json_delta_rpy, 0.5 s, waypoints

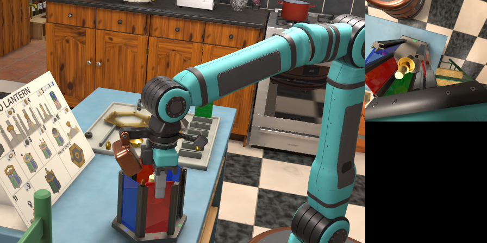R 614 196 151, 0 0 -100, -6 100 0, 4. Camera 789 1118 731, -21 -89 -39, -98 19 8

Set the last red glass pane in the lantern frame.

{"arm": {"position": {"x": -0.4, "y": -0.6, "z": -9.2}, "rotation": {"roll": 0.0, "pitch": -0.1, "yaw": 0.0}, "grip": 0.00}}
